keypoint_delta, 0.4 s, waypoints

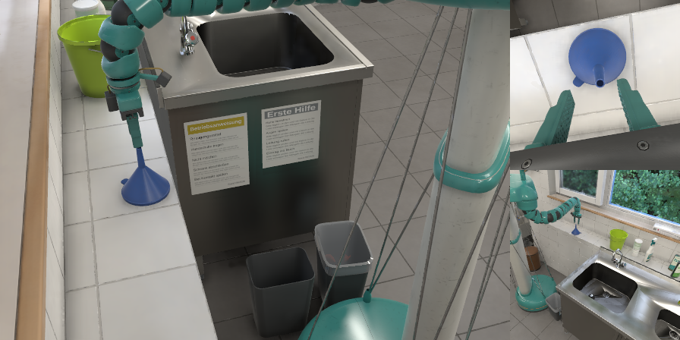R -284 684 1071, 3 100 -1, 32 -2 -95, 50. Camera 1698, -1 59 81, 100 2 0

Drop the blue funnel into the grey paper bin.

R504513493499500500499499500
